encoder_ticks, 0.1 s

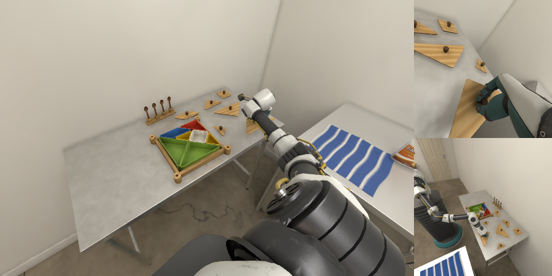R joints 16 52 65 21 -65 52, 415 -709 942, 0 0 -100, 42 -91 0, 7, tips 15 34 124, 23 51 124, 7 60 125, -9 41 57, -22 41 52. Torso joints 427. Base. Head -40 46. Camera 54 -59 1530, 53 -44 -72, -64 -77 0
2235,2638,2783,2283,1311,2637,7,15,34,124,23,51,124,7,60,125,-9,41,57,-22,41,52,427,0,0,2048,1593,2571

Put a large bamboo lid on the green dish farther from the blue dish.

2217,2641,2820,2282,1291,2659,0,16,47,120,22,48,123,6,52,122,-10,41,56,-21,41,51,427,0,0,2048,1593,2571
